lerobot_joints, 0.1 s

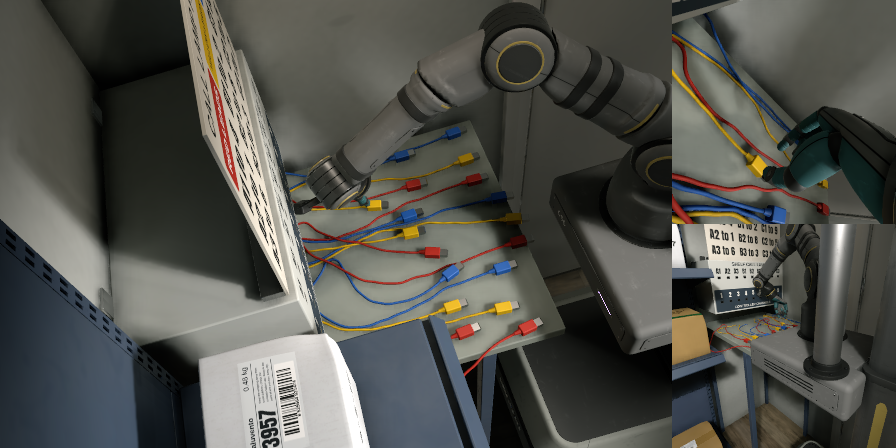R joints 32 49 26 86 -59 76 120, 464 -206 892, -17 4 -98, -27 -96 1, 14, tips 13 21 104, 13 58 105, 6 37 62. Torso joints 578. Base. Camera 509 484 1883, 2 -55 -84, -96 23 -17
{"j1.pos": 32.3, "j2.pos": 48.8, "j3.pos": 26.1, "j4.pos": 85.8, "j5.pos": -58.6, "j6.pos": 76.0, "j7.pos": 119.8, "grip.pos": 18, "thumb_x.pos": 12.6, "thumb_y.pos": 20.6, "thumb_z.pos": 104.1, "index_x.pos": 12.7, "index_y.pos": 58.1, "index_z.pos": 105.2, "middle_x.pos": 5.7, "middle_y.pos": 36.6, "middle_z.pos": 61.7, "t1.pos": 578.3, "forward.pos": 0.0, "left.pos": 0.0, "turn_left.pos": 0.0}

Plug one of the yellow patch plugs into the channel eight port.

{"j1.pos": 32.2, "j2.pos": 49.3, "j3.pos": 25.8, "j4.pos": 86.1, "j5.pos": -58.8, "j6.pos": 75.4, "j7.pos": 120.4, "grip.pos": 18, "thumb_x.pos": 12.8, "thumb_y.pos": 20.3, "thumb_z.pos": 104.1, "index_x.pos": 12.2, "index_y.pos": 57.3, "index_z.pos": 105.1, "middle_x.pos": 5.7, "middle_y.pos": 36.8, "middle_z.pos": 61.8, "t1.pos": 578.3, "forward.pos": 0.1, "left.pos": -0.1, "turn_left.pos": 0.0}
